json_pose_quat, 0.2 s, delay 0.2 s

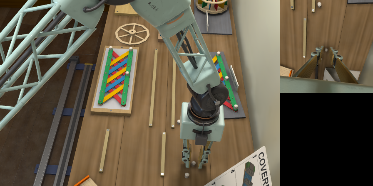R 671 320 27, 0 0 -100, 100 -1 0, 27. Camera 554 -377 1079, -6 68 -73, 100 8 0
{"arm": {"position": [0.671, 0.320, 0.027], "rotation": [0.001, -0.709, -0.705, 0.000], "gripper": 0.027}}

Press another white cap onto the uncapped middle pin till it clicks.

{"arm": {"gripper": 0.000}}
